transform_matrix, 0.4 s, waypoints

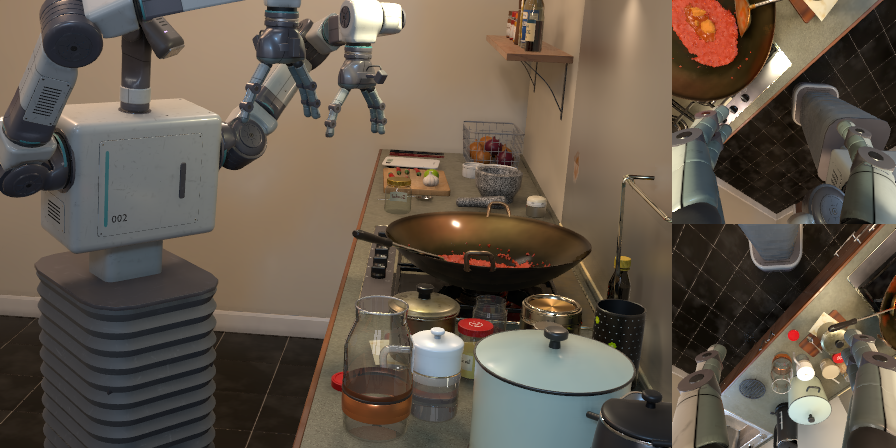R 488 53 469, 0 0 -100, 0 100 0, 126, tips 0 -75 146, 12 74 147, -12 74 147. L 317 381 390, 2 -2 -100, 1 -100 2, 120, tips 0 69 146, 12 -68 147, -12 -68 147. Camera 1790 -896 701, -74 62 -26, 63 77 4
right matrix: -1.000 -0.001 -0.003 0.488 -0.001 1.000 -0.002 0.053 0.003 -0.002 -1.000 0.469; gripper: 0.126; thumb: 0.000 -0.075 0.146; index: 0.012 0.074 0.147; middle: -0.012 0.074 0.147
left matrix: 1.000 0.006 0.024 0.317 0.006 -1.000 -0.019 0.381 0.024 0.019 -1.000 0.390; gripper: 0.120; thumb: 0.000 0.069 0.146; index: 0.012 -0.068 0.147; middle: -0.012 -0.068 0.147

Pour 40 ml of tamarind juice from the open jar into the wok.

right matrix: -1.000 -0.001 -0.001 0.488 -0.001 1.000 -0.001 0.055 0.001 -0.001 -1.000 0.469
left matrix: 0.974 0.046 0.220 0.341 0.079 -0.986 -0.145 0.410 0.210 0.158 -0.965 0.317; gripper: 0.091; thumb: 0.000 0.058 0.146; index: 0.012 -0.050 0.147; middle: -0.012 -0.050 0.147
